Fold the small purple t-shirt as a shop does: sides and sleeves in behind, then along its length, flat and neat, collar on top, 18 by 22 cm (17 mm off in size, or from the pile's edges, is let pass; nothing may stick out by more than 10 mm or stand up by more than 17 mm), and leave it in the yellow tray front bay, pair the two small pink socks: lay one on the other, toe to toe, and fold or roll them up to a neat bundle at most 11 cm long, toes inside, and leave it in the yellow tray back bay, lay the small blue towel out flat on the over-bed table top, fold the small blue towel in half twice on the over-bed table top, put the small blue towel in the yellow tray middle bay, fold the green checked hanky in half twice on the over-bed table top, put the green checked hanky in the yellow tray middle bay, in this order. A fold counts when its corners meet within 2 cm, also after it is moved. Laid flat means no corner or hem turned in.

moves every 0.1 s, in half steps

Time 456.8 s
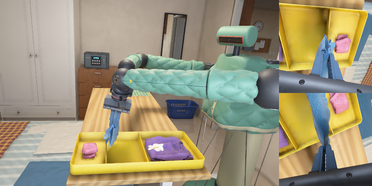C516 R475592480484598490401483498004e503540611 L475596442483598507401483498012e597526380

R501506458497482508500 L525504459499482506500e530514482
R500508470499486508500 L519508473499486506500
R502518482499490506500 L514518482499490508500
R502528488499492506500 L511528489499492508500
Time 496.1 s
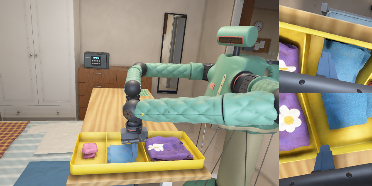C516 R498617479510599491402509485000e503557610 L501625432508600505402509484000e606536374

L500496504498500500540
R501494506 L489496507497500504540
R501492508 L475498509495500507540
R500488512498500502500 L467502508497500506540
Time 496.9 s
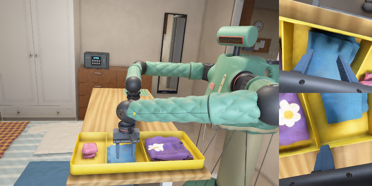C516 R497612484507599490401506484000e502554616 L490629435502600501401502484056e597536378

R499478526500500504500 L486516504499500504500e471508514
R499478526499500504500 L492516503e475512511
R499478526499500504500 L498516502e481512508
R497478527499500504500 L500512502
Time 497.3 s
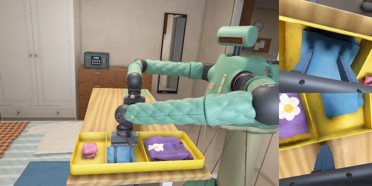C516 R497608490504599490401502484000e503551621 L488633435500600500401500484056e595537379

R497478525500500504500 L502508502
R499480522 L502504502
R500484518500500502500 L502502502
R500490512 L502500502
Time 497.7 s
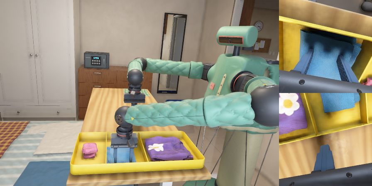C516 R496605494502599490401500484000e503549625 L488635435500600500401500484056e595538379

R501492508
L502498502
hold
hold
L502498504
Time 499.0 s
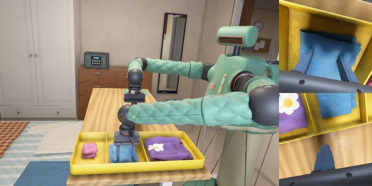C516 R496604494502599490401501484000e503549626 L491635441500600500401500484056e594538379

L509498523
L508498519
L506498515
L505498511
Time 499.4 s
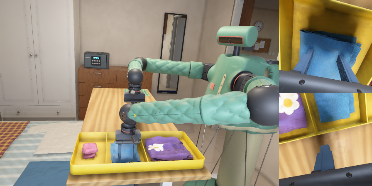C516 R496604494502599490401501484000e503549626 L492635445500600500401500484056e593538380

L505496507e485502508
L502494504e487496508
L502490502
L500480500
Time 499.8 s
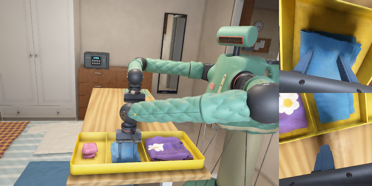C516 R496605494502599490401501484000e503549626 L492634445500600500401500484056e593537380

L495472495
L488468481
L480470468
L475476461
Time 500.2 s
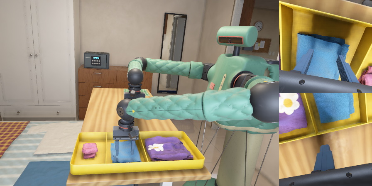C516 R496604494502599490401501484000e503549626 L488628440500600500401500484056e594535380

L477486459
L482490466
L489494477
hold
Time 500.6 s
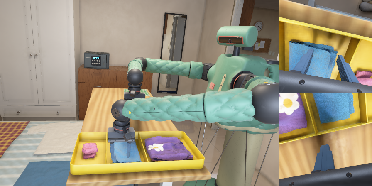C516 R496605494502599490401501484000e503549626 L485627433501600500401501484056e594536379

L500496500
R500496504
L502496502
hold
hold
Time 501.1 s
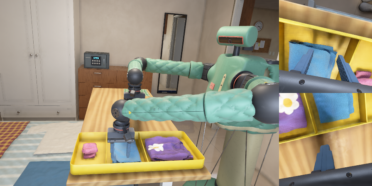C516 R496604494502599490401501484000e503549626 L485627433500600500401500484056e594536379

L500498502500502502469e485500508
L500498502500506502500
L500496502498512500500
L498500502498518500500
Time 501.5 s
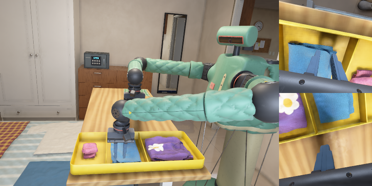C516 R496604494502599490401501484000e503548626 L484628433500600500401500489025e594535379

L496500500498524500500
L496502500498528500500
L494502501498530502500
L494502501498530502500
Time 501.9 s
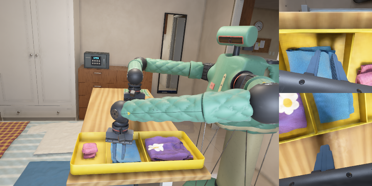C516 R496604494502599490401501484000e503548626 L483629432499600499400499509025e593536380

L496502500498530502500e479508511
L496502500498530502500
L494500501498532502500
L494502501500530502500
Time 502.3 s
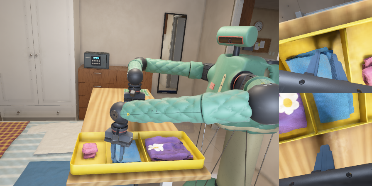C516 R496604494502599490401501484000e503549626 L481630432497600498405498532025e593537380

L494502501500530502500
L496502500498532502500e479506511
L496502500498530502500
L494500501498528502500
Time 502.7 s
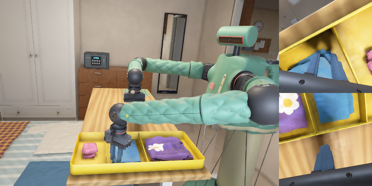C516 R496604494502599490401501484000e503548626 L480631432496600499415497553025e592538380

L496500500500526502500
L498500500500520500500
L500500500500512500500
L500498502500508502500
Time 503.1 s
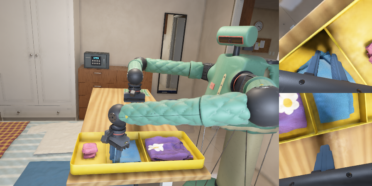C516 R496604494502599490401501484000e503548626 L479632431495600500425496566025e592539380

hold
hold
L500502502
L500506502
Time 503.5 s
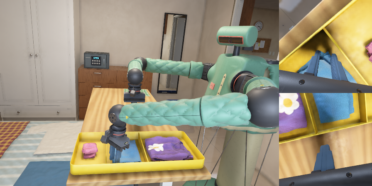C516 R496604494502599490401501484000e503548626 L479633431494600500426496567025e592539380

L502508502
L502506502
L502504502
L502504502
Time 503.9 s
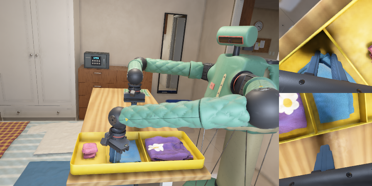C516 R496604494502599490401501484000e503548626 L479635431494600500426496567025e592540380

L502502502
L502500502
L502500502
hold
L502500502
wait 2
L502502502498500500490
L502502502498500500490e481502510
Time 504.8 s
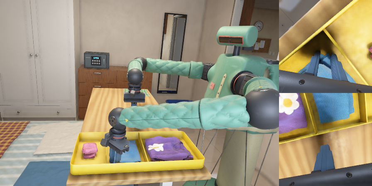C516 R496604494502599490401501484000e503549626 L479636431494600500426496567025e592541380

L502500502500500498490
hold
R502498502
hold
hold
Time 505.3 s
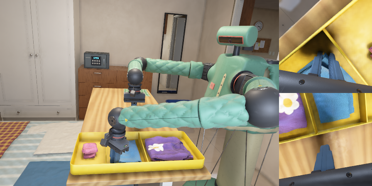C516 R496605494502599490401501484000e503548626 L479635431495600500426496567016e591540380

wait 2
L504500500
L506500497
L506500497
L506500497
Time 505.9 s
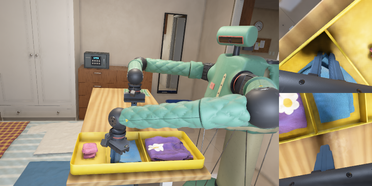C516 R496605494502599490401501484000e503548626 L479635431495600500426496567016e592540380

hold
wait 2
L502496500
L502490500
L502484502500496498500
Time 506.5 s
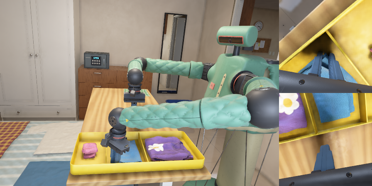C516 R496605494502599490401501484000e503549626 L479635430495600500426496567015e592540380

L502476502500490496500
R502496504498500502500 L502472504500482496500
L505474505501474496500
R502496502500500500500 L505478507501466496500e479494513
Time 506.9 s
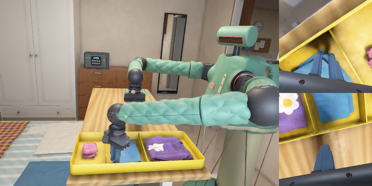C516 R496604494501599490401500484000e503548627 L480630431498600500417498556015e592538380

L503484508501464496500e476492515
L501488510501464496500
L503490510500464496500
L503494508499470494500
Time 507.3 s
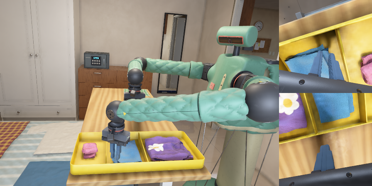C516 R496604494502599490401500484000e503548626 L480628432501600500405501532015e590536381

L503494506500476496500
L500496504500486498500
hold
hold
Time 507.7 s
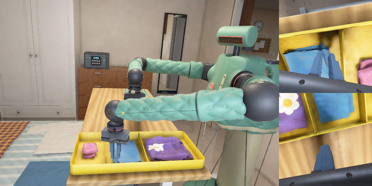C516 R496604494502599490401500484000e503548626 L480628432503600501402503521015e589536382

hold
R496498499 L502496504500498500500
R489502491498500500500 L502498504500496500500
R479506480496500499500 L503498506500492500500
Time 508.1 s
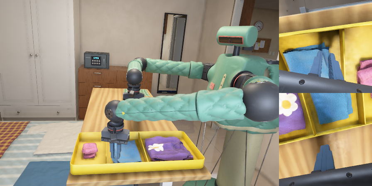C516 R494605493502599489401500484000e503549625 L480628433503600501402503519015e589536382

R468512470494500497500 L505498505502488498500
R454520457494500497500 L505500507502484498500
R445530450494500497500 L505502509502482498500
R443538449494500497500 L505500509502480498500e481506510
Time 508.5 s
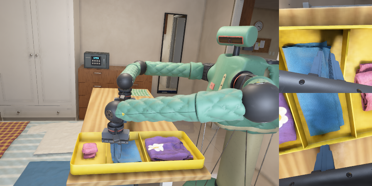C516 R483611483505599485401503484000e502554617 L480629434505600503400505506015e589537382

R447544450496500497500 L505498509502478500500e481504510
R454550455 L503498510502478500500e485506508
R461556461500500498500 L505500509502480500500e485508508
R468554468 L505500509502484500500
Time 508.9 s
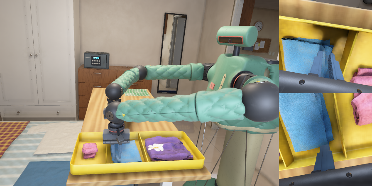C516 R473623473508598484401506484000e503561605 L481630436505600505401505491015e589536382

R479544478 L503498508502488498500
R486530488 L503496506502490498500
R493516495 L503496506500494500500
R498504500
